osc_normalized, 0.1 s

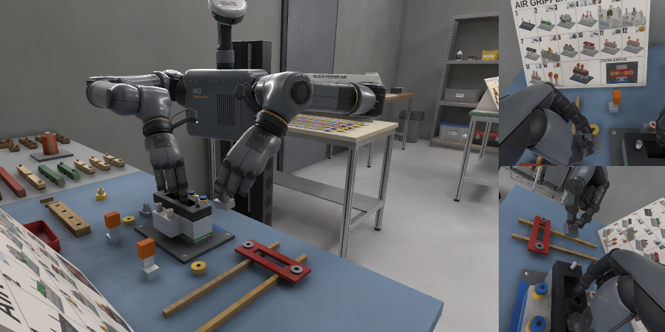R 563 186 103, -3 8 -100, 69 72 4, 12, tips 17 26 123, 25 66 125, 6 44 75, -13 40 66. L 589 328 145, -5 -43 -90, -98 -14 12, 0, tips 17 -36 123, 24 -55 125, 6 -45 63, -14 -43 56. Base. Camera 1068 626 375, -85 -44 -30, -46 89 0

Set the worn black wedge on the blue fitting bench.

[0.007, 0.006, -0.003, 0.000, 0.000, 0.000, 0.78, -0.001, 0.012, 0.000, 0.001, -0.011, 0.000, 0.000, 0.000, 0.000, 0.000, 0.000, 0.000, 0.000, 0.000, 0.000, 0.000, 0.000, 0.000, 0.99, 0.000, 0.000, 0.000, 0.000, 0.000, 0.000, 0.000, 0.000, 0.000, 0.000, 0.000, 0.000, 0.000, 0.000, 0.000]
